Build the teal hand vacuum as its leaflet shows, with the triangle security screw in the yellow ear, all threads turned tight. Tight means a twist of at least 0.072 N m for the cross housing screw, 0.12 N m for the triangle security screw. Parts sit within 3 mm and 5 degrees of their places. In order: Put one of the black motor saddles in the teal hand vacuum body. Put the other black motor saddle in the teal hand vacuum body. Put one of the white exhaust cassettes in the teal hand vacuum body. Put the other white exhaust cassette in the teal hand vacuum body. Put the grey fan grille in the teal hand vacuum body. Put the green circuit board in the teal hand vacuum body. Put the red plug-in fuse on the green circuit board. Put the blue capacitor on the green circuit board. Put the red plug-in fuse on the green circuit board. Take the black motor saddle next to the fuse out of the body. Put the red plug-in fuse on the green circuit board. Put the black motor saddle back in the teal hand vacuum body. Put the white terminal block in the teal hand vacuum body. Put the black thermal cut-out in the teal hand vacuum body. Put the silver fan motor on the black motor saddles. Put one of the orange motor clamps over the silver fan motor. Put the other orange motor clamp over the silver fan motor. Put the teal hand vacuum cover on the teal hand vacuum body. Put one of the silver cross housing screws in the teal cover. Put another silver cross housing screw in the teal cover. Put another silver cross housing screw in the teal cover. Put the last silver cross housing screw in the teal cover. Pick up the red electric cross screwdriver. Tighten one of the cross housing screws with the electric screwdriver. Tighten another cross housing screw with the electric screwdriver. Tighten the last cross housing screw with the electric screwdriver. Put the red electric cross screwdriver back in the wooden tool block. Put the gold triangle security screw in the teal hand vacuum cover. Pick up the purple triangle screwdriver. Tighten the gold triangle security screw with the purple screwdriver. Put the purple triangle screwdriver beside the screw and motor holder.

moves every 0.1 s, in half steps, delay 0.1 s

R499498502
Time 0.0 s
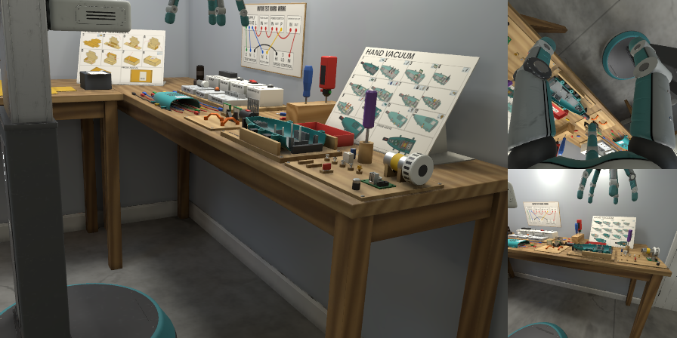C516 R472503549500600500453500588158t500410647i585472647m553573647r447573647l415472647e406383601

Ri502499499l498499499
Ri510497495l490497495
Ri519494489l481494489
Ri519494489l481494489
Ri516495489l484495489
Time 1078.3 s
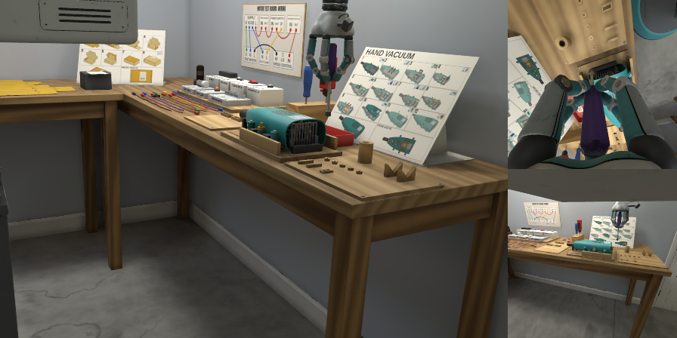C516 R542532576500600499425501566019t500481646i519495646m510514645r491513644l484495644e474416518

R405486536502476501500
R408490535502478501500
R415494535502480501500t500518489l520505487
R423498530499484502500
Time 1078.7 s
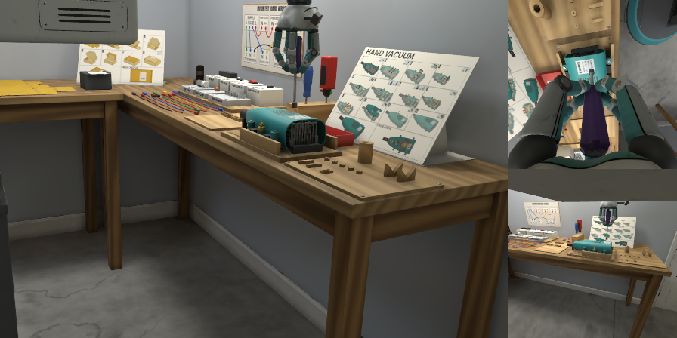C516 R521530585500600500415500552019t500481646i519495646m510514645r491513644l484495644e464410520

R436504524499488502500
R449508518502490501500
R465514511502492501500
R478516505
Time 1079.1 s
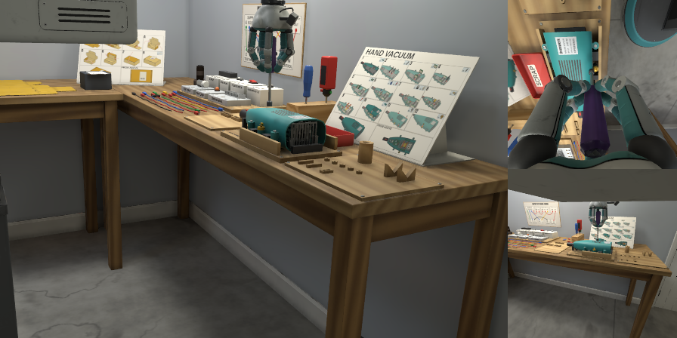C516 R508531590500600500410500544019t500481646i519495646m510514645r491513644l484495644e460409523

R490510501t500519489i472503483m488482487r511485489
hold
hold
hold
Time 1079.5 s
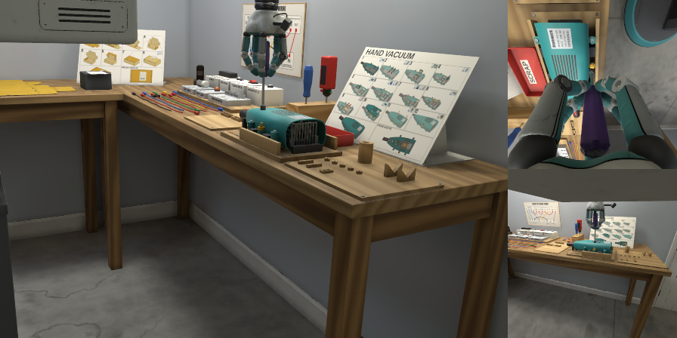C516 R507533591499600500410499543019t500481646i519495646m510514645r491513644l484495644e460410524

R499502497500514500500
R499508497502532501500
R499512497502546501500
R500512496502556501500i472503482l520505488
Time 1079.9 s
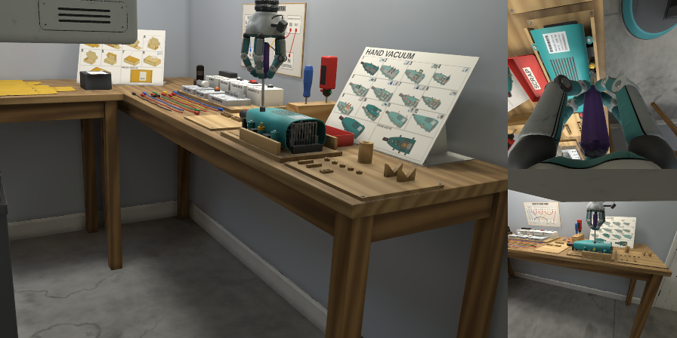C516 R507535591499600501421499561019t500481646i519495646m510514645r491513644l484495644e460410524

R501512498502562501500
R501512498502562501500
R499510497501554503500
R499508497501546503500
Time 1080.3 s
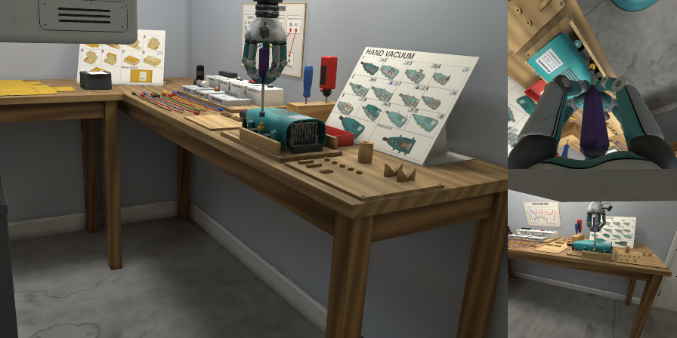C516 R507538591498600502455498589019t500481646i519495646m510514645r491513644l484495645e461412525

R501506498500536500500
R500506496500524500500
R499508497500512500500i471503481l520504487
R499508497
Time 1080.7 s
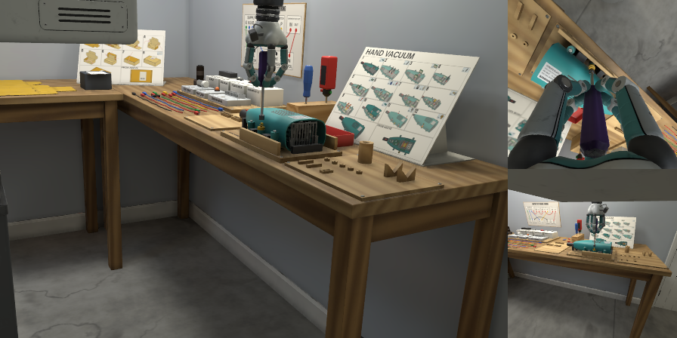C516 R507541591498600502473498596019t500481646i519495646m510514645r491513644l484495645e462413526

R499506497500502500500
R499504497500504500500
R499506497500508500500
R498506496502508501500i471502481m489483487r510486489
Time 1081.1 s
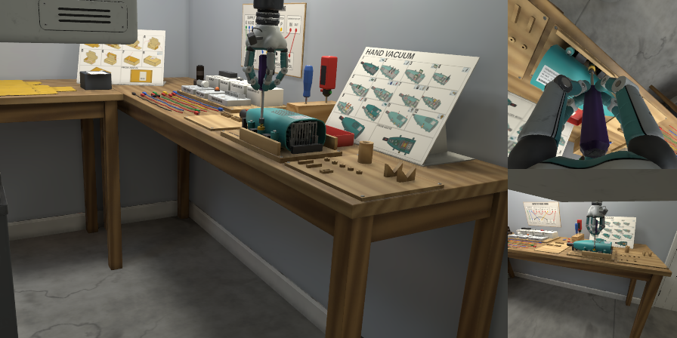C516 R507543591498600502477498597019t500481646i519495646m510514645r491513644l484495645e462414526

R498504496502508501500
R500500496500508500500
R499498497
R499498497500502500500
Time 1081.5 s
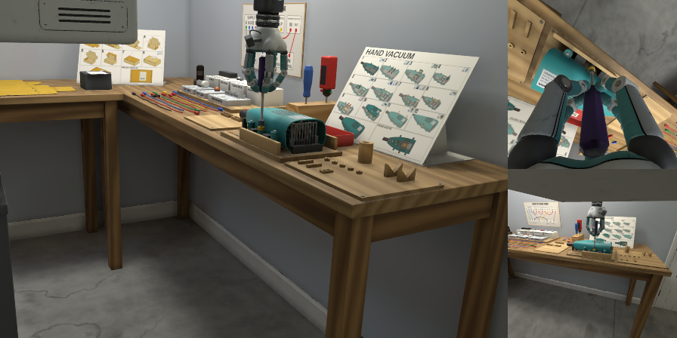C516 R507543591498600502482497598019t500481646i519494646m510514645r491513644l484495645e462414526

hold
hold
R499498497501516498500
R499498497501536498500t501520488m489483488r510487490l520504488
R498498496500562500500
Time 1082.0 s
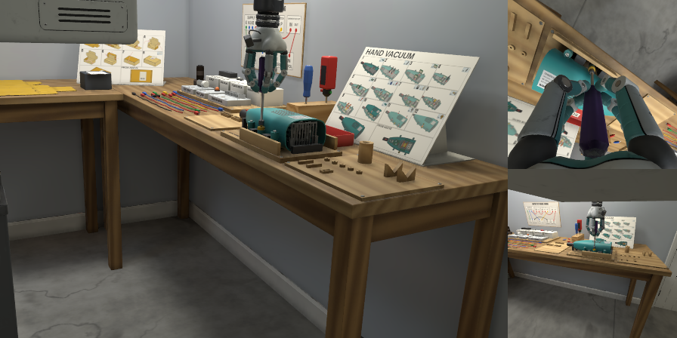C516 R507543591499600503491497600019t500481646i519494646m510514645r491513644l484495645e462414526

R500498496500586500500
R500498496500596500500
R500498496500598500500
R499498494500600500500
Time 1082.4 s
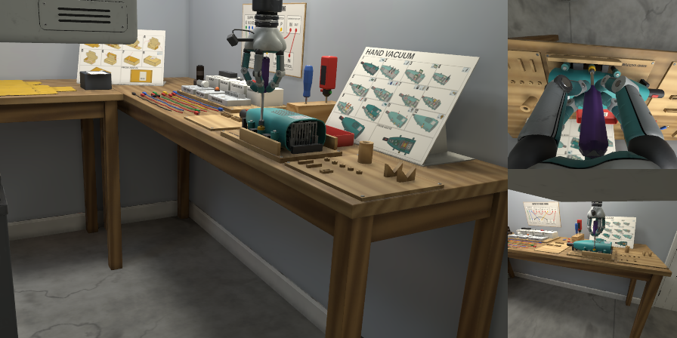C516 R507543591500600502552498586019t500481646i519494646m510514645r491513644l484495645e462414526

R498498496500600500500
R498498496500600500500
R498498496501598498500
R499498494501598498500
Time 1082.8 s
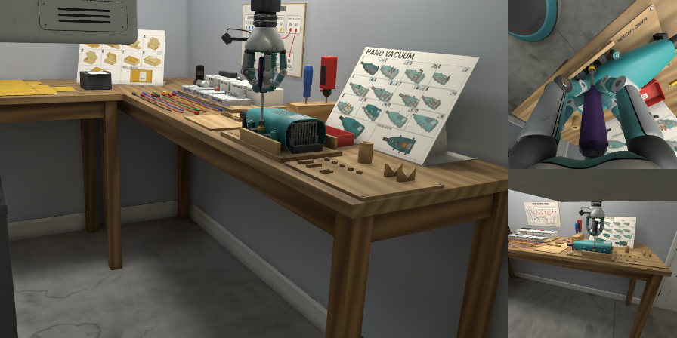C516 R507543591502600501596498527019t500481646i519494646m510514645r491513644l484495645e461413526

R498498496500600500500t501520488i470502480r509487491
R498498496500600500500
R498498496500600500500
R498498496500600500500
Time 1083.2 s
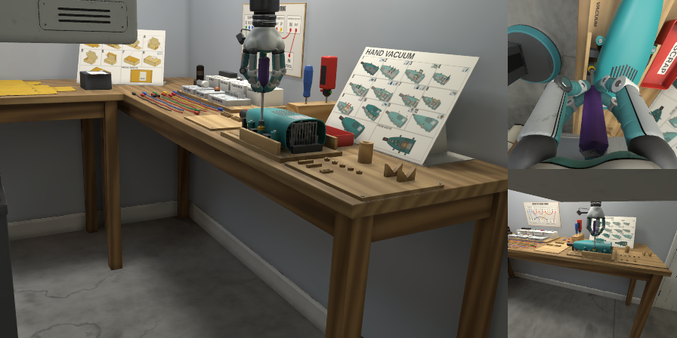C516 R507543590503600499589497454019t500481646i519494646m510514645r491513644l484495645e461414527

R498498499500602500500
R498498499501604498500
R498498496501604498500
R498498496500604500500
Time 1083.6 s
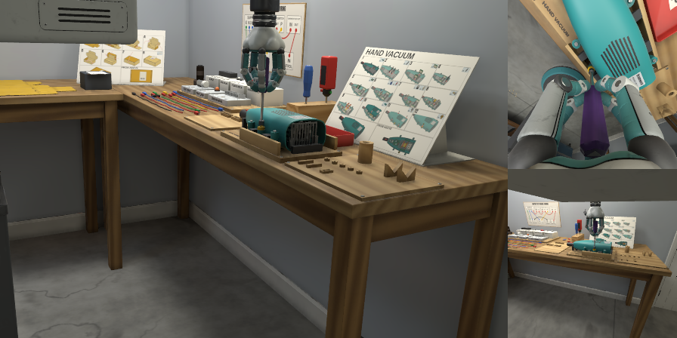C516 R507543591502600498532497405019t500481646i519494646m510514645r491513644l484495645e461414527

R498498499500604500500t501520488i470501480m490484489
R498496499500582500500
R499492497500540500500
R499488497500508500500
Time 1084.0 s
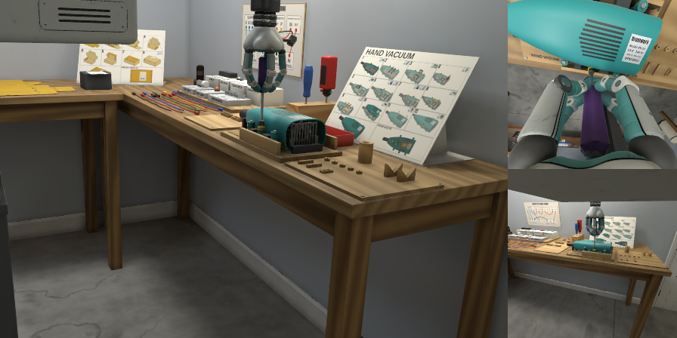C516 R506543591500600497467497405019t500481646i519494646m510514645r491513644l484495645e461415527

R498486496498494499500
R498488496498472499500
R499494497500432500500
R500496496502404501500
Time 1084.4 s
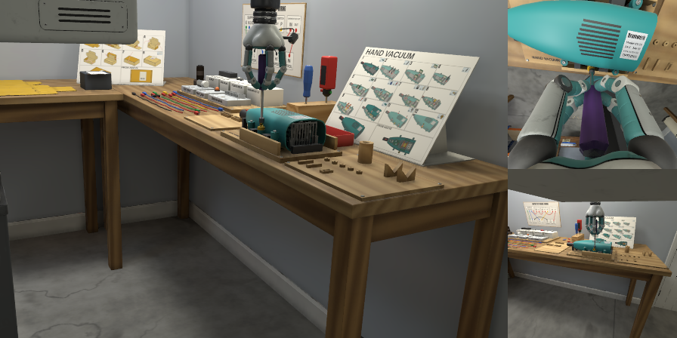C516 R506541591501600496482497402019t500481646i519494646m510514645r491513644l484495645e461414527

R500496496500398500500
R502496497500398500500
R502498497500398500500
R500498496502398501500
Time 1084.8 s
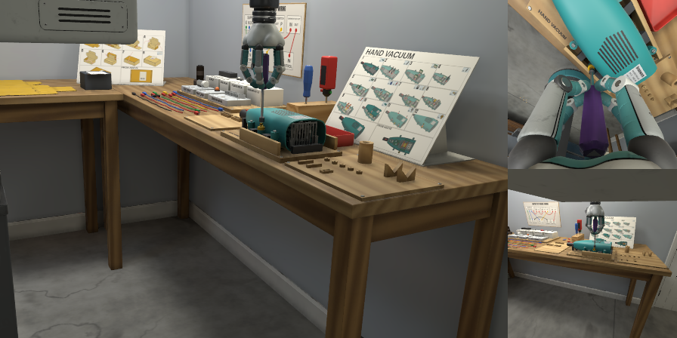C516 R507541590502600498555497417019t500481646i519494646m510514645r491513644l484495645e460413526

R500498496502398501500t501520487r508488492l520503488
R501498498500398500500
R501498498500398500500
R500498500500400500500
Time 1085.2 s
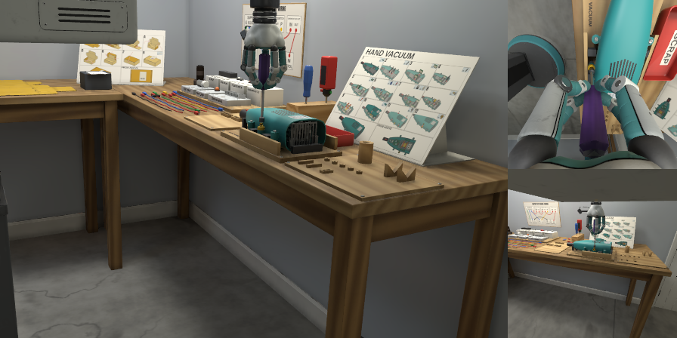C516 R507541590503600500598497479019t500481646i519494646m510514645r491513644l484495645e461413526

R499496497500402500500
R499496497500402500500
R501496498500402500500
R500498500500400500500
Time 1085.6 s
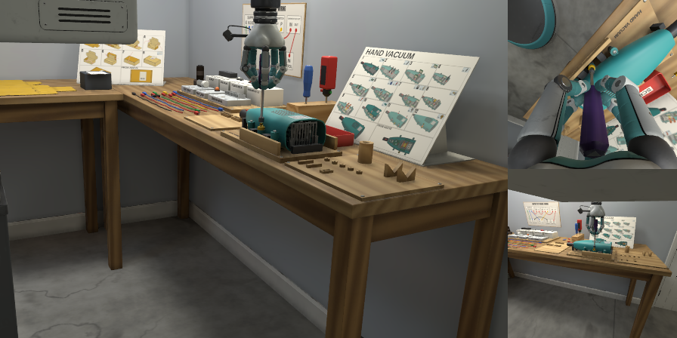C516 R507541591502600502586498551019t500481646i519494646m510514645r491513644l484495645e461412525

R498498499500400500500
R499498497500398500500
R499496497500398500500
R498496499500398500500
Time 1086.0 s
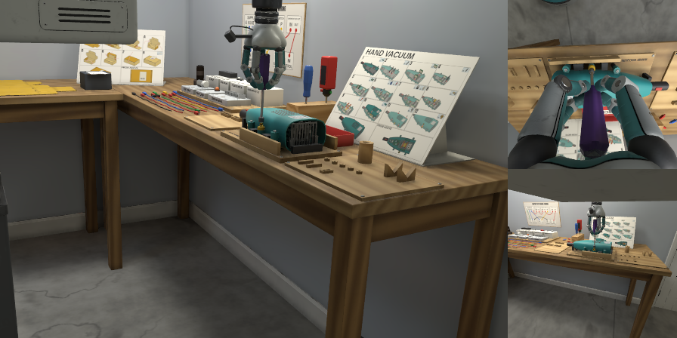C516 R507541591500600502527498596019t500481646i519494646m510514645r491513644l484495645e462413526

R498498499502398501500
R498498499500398500500
R498498496500408500500
R497498498500426500500
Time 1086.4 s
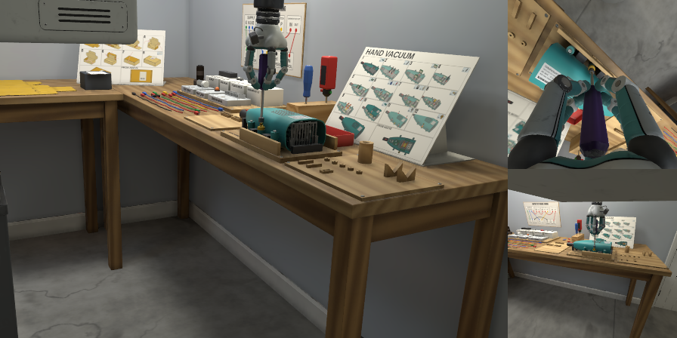C516 R507541591498600501454498589019t500481646i519494646m510514645r491513644l484495645e462414526

R499498497500454500500
R499502497
R499504497501500498500
R499506497501508498500
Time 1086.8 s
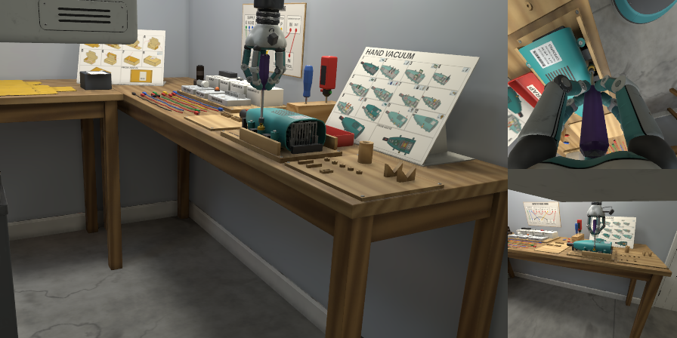C516 R507542591497600501431498572019t500481646i519494646m510514645r491513644l484495645e462414526

R499508497500510500500
R499508497500510500500
R499508497500508500500
Rt501520487i469501479
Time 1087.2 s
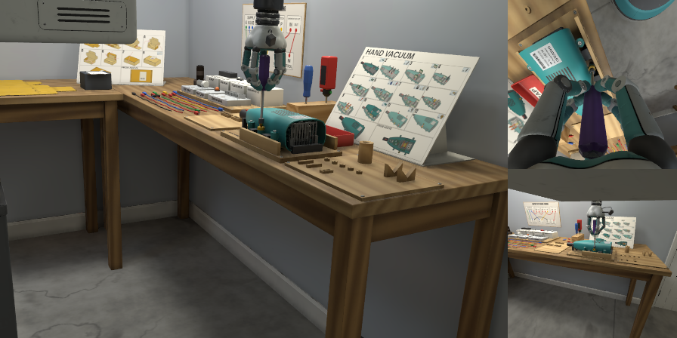C516 R507542592498600501436498577019t500481645i519494646m510514645r491513644l484495645e462415527

hold
Rt501520487m491484490
hold
R498498496
R498484496
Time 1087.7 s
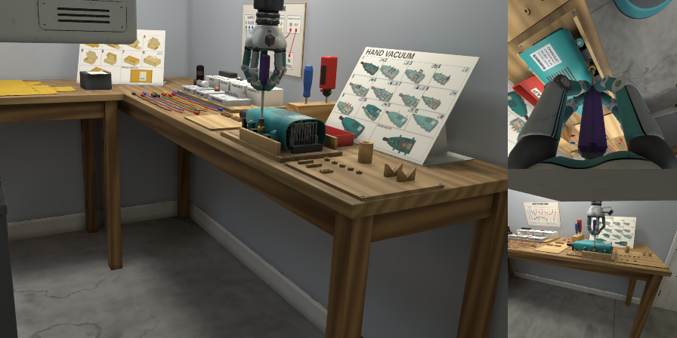C516 R507542592498600501436498577019t500481645i518494646m510514645r490513644l484495645e462415527

R498470496
R499460494
R499462494
R498470496
